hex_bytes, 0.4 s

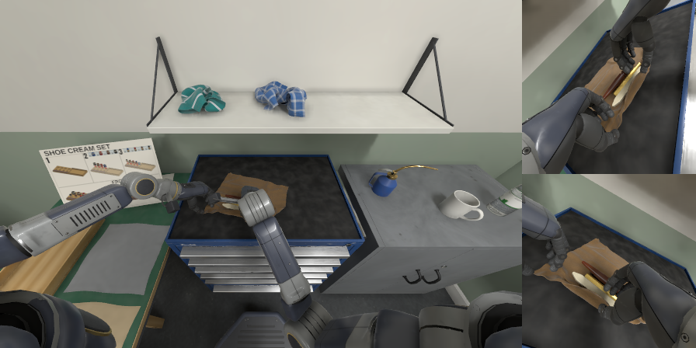R -61 532 347, -21 98 5, 7 -4 100, 24, tips 15 27 125, 21 67 126, 4 66 125, -12 67 122, -28 69 109. L -199 542 356, 13 99 -5, -69 6 -72, 24, tips 15 -28 124, 21 -66 125, 4 -68 125, -13 -67 121, -28 -69 109. Base. Head 0 46. Camera 1550, 0 72 70, 100 0 0

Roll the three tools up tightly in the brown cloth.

809806816852868705C058008008008008008008008008008008008008008008007D37FE8A78777254F7BF48018218018007F58017F380A800800800800800800800800800800800800
